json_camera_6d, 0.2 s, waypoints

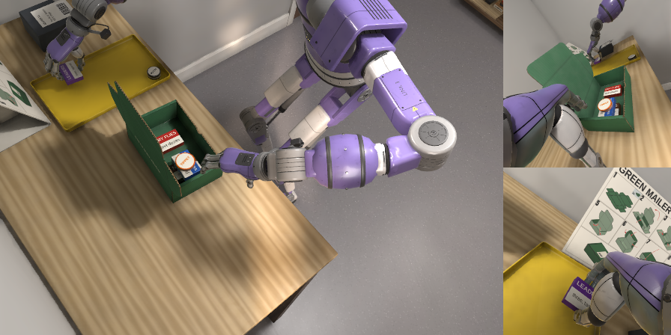R -530 -279 1396, -13 49 86, -79 47 -39, 44, tips 15 16 124, 20 75 125, 4 75 125, -13 75 122. L -56 15 1195, -28 41 87, 89 46 7, 96, tips 15 13 123, 21 -102 125, 4 -107 125, -13 -107 122. Base. Camera 1201, 13 -49 -87
{"right": {"position": [-0.530, -0.279, 1.396], "rotation": [0.592, 0.737, -0.325, -0.795, 0.469, -0.385], "gripper": 0.044, "thumb": [0.015, 0.016, 0.124], "index": [0.020, 0.075, 0.125], "middle": [0.004, 0.075, 0.125], "ring": [-0.013, 0.075, 0.122]}, "left": {"position": [-0.056, 0.015, 1.195], "rotation": [0.369, -0.787, 0.495, 0.886, 0.459, 0.069], "gripper": 0.096, "thumb": [0.015, 0.013, 0.123], "index": [0.021, -0.102, 0.125], "middle": [0.004, -0.107, 0.125], "ring": [-0.013, -0.107, 0.122]}, "base": [0.000, 0.000, 0.000]}

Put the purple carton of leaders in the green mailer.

{"right": {"position": [-0.529, -0.283, 1.390], "rotation": [0.593, 0.736, -0.326, -0.795, 0.471, -0.383], "gripper": 0.030, "thumb": [0.016, 0.034, 0.121], "index": [0.020, 0.065, 0.123], "middle": [0.004, 0.069, 0.124], "ring": [-0.012, 0.072, 0.121]}, "left": {"position": [-0.055, 0.015, 1.195], "rotation": [0.369, -0.787, 0.494, 0.886, 0.459, 0.069], "gripper": 0.096, "thumb": [0.015, 0.013, 0.123], "index": [0.021, -0.105, 0.124], "middle": [0.004, -0.106, 0.125], "ring": [-0.012, -0.107, 0.122]}, "base": [0.000, 0.000, 0.000]}
